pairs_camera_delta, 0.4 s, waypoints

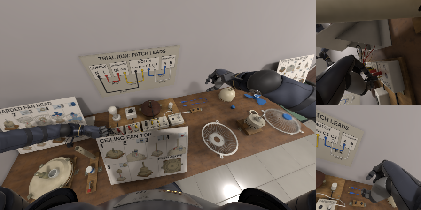R 251 -96 525, -26 36 90, 1 -93 38, 14, tips 15 26 125, 15 68 126, 7 43 74, -10 40 66, -21 40 59. L -308 159 667, 50 -12 86, -82 -39 42, 1, tips 15 -35 124, 16 -57 125, 7 -45 63, -10 -43 56, -22 -42 51. Base. Head 0 50. Camera 712, 0 -64 -77

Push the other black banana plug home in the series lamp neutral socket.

R: position x=+0 y=+0 z=+0 rotation rx=-0.3 ry=-0.2 rz=+0.0 grip=+1 thumb thumb_x=+0 thumb_y=+0 thumb_z=+0 index index_x=+0 index_y=+0 index_z=+0 middle middle_x=+0 middle_y=+0 middle_z=+0 ring ring_x=+0 ring_y=+0 ring_z=+0 little little_x=+0 little_y=+0 little_z=-1 | L: position x=+0 y=+4 z=+5 rotation rx=+0.5 ry=+0.0 rz=+0.3 grip=-1 thumb thumb_x=+2 thumb_y=-15 thumb_z=-5 index index_x=+3 index_y=+16 index_z=-6 middle middle_x=+0 middle_y=+1 middle_z=+0 ring ring_x=+0 ring_y=+1 ring_z=+0 little little_x=+1 little_y=+0 little_z=+0 | base forward=+0 left=+0 turn_left=+0.0 | head pan=+0.0 tilt=-0.1
